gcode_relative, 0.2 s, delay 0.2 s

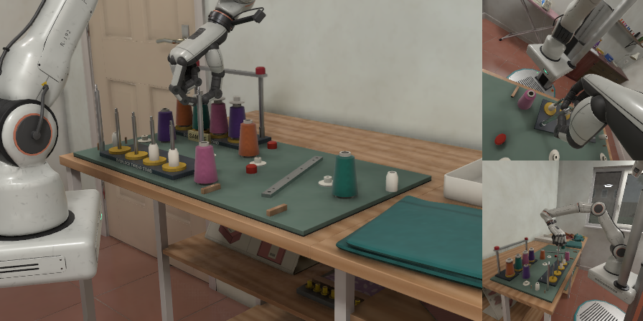R 419 324 168, 0 0 -100, -94 -34 0, 3, tips 24 49 155, 26 82 156, 9 64 88, -14 60 80, -31 60 72. Base. Camera 281 -1173 466, 15 95 -28, 99 -17 -3

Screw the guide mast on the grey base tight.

G91 G1 X-0.8 Y-2.0 Z0.2 A0.2 B-0.2 C23.1 S4.4
M100 (middle) 0.0 -0.5 4.1
M100 (ring) 0.1 -0.4 1.6
M100 (little) -0.6 -0.5 1.5
